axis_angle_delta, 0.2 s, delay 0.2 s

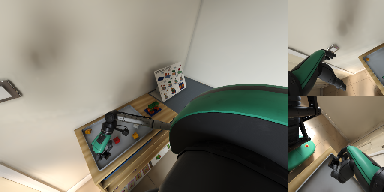R 379 -96 68, 1 0 -100, -19 98 0, 8, tips 18 31 107, 18 62 108, 7 45 63, -10 42 57, -22 41 51. L 495 72 521, 1 1 -100, -100 0 -1, 96, tips 15 12 123, 21 -106 124, 4 -106 125, -13 -107 122, -28 -104 102. Base. Head -45 37. Camera 72 -61 646, 55 -57 -61, -71 -70 2

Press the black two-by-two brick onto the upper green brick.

right position: 1.4 -9.2 3.3; rotation: 0.03 0.02 -1.00 20.9; gripper: 0.0; thumb: 0.1 0.8 -0.4; index: 0.2 -0.8 -0.4; middle: 0.0 0.0 0.0; ring: -0.1 0.1 -0.1; little: 0.0 -0.1 0.0
left position: 0.0 -0.1 0.0; rotation: 0.67 -0.74 0.12 0.1
base: 0.0 0.0 0.0
